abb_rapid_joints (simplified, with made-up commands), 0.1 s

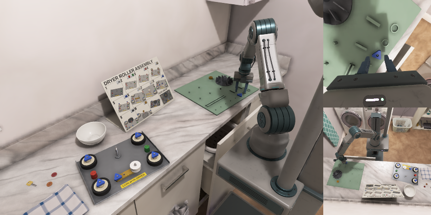R joints 40 40 -12 99 11 42 2, 408 -399 51, -1 0 -100, -87 -50 1, 42. Torso joints 606. Base. Camera -138 802 821, 60 -55 -59, -70 -72 -4
MoveAbsJ [39.7,40.0,-12.3,99.1,11.3,42.4,2.4], v10, fine, tool0;
g_MoveTo 42.4;
Set_torso [605.5];
Set_base [0.0,0.0,0.0];

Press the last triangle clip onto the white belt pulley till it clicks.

MoveAbsJ [39.7,39.9,-12.3,99.1,11.3,42.4,2.4], v10, fine, tool0;
